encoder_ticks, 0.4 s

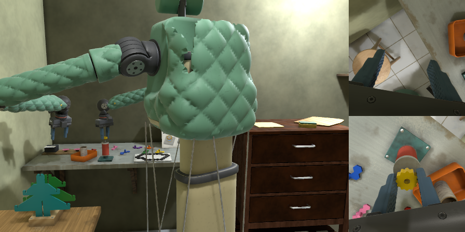R joints 76 12 -100 86 -103 77 -121, 741 152 155, -1 0 -100, -31 95 0, 30. L joints 45 68 -62 115 -126 75 64, 695 440 202, 28 8 -96, 30 -95 0, 66. Torso joints 882. Base. Camera -979 719 553, 83 -54 -15, -54 -84 0
2911,2181,911,3028,871,2918,676,30,2555,2826,1345,3355,612,2900,2778,66,882,0,0,2048

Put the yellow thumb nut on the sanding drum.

2908,2180,909,3025,866,2914,676,22,2555,2826,1344,3355,611,2899,2777,66,882,0,0,2048
